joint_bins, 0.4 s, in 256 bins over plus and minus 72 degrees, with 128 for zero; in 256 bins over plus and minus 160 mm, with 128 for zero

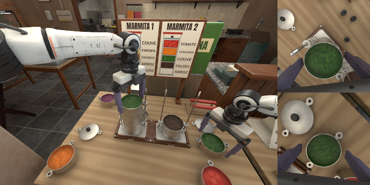R joints 106 66 -124 106 -89 69 -77, 423 -361 53, 0 0 -100, -91 -42 0, 128. L joints 110 9 -108 70 -66 84 -77, 523 32 210, 0 0 -100, 73 -69 0, 124. Torso joints 366. Base. Head 0 37. Camera 157 0 549, 80 0 -61, 0 -100 0

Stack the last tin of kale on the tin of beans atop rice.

124 126 127 126 126 124 128 194 128 128 128 128 128 128 128 255 128 128 128 128 128 128
